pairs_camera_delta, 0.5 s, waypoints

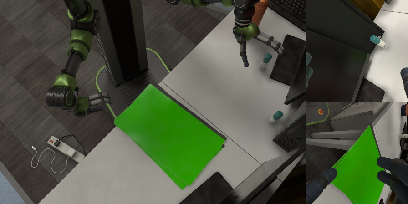R -201 9 1356, 74 -5 67, 57 -49 -66, 59, tips 0 -39 145, 12 37 146, -12 37 146. L 407 -168 1228, 59 77 23, -62 25 74, 126, tips 0 75 145, 12 -74 147, -12 -74 147. Camera 1378, -3 -35 -93

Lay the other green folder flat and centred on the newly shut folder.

R: position x=-3 y=+2 z=-3 rotation rx=-0.3 ry=-0.6 rz=+0.2 grip=+1 thumb thumb_x=+0 thumb_y=+0 thumb_z=+0 index index_x=+0 index_y=+0 index_z=+0 middle middle_x=+0 middle_y=+0 middle_z=+0 | L: position x=+0 y=+0 z=+0
